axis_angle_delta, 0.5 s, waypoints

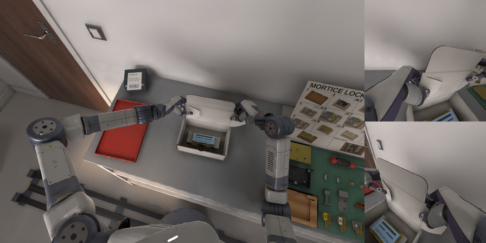R 586 -105 181, 0 50 -87, 97 23 13, 8, tips 16 35 124, 22 60 126, 6 56 124, -13 54 122, -28 56 110. L 585 74 155, -3 -80 -60, -99 8 -6, 1, tips 15 -42 121, 21 -58 124, 4 -58 123, -13 -57 121, -27 -59 110. Base. Camera 162 -5 946, 42 12 -90, 20 -98 -4

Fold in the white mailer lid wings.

right position: 0.0 -3.7 -0.2; gripper: 2.1; thumb: -0.1 -0.7 0.1; index: 0.0 0.5 0.0; middle: -0.1 0.9 0.1; ring: 0.0 1.2 0.0; little: 0.0 1.1 0.0
left position: -0.1 -0.1 -0.1; rotation: 0.88 0.06 -0.47 0.2; gripper: 0.0; thumb: 0.4 -2.7 -1.4; index: -0.1 2.1 -0.9; middle: 0.0 0.7 -0.3; ring: 0.1 0.4 -0.1; little: 0.0 0.1 0.0
base: 0.0 0.0 0.0
